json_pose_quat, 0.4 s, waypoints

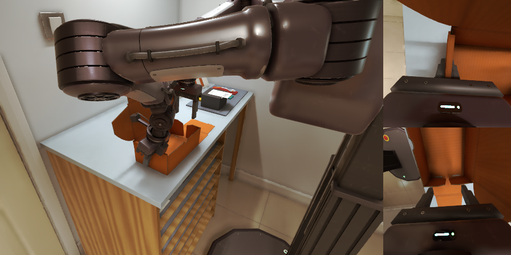R 453 -98 130, 2 0 -100, 100 -4 2, 70. L 479 113 23, 34 -1 -94, -4 -100 -1, 9. Base. Camera 85 568 513, 39 -77 -51, -88 -47 4
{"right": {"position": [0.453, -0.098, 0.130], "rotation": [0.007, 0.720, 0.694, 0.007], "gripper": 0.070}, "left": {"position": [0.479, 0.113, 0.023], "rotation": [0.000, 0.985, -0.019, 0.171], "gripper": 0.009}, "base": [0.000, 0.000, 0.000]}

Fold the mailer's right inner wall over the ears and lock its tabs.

{"right": {"position": [0.439, -0.122, 0.125], "rotation": [0.004, 0.824, 0.566, 0.001], "gripper": 0.056}, "left": {"position": [0.479, 0.112, 0.021], "rotation": [0.000, 0.984, -0.018, 0.175], "gripper": 0.007}}
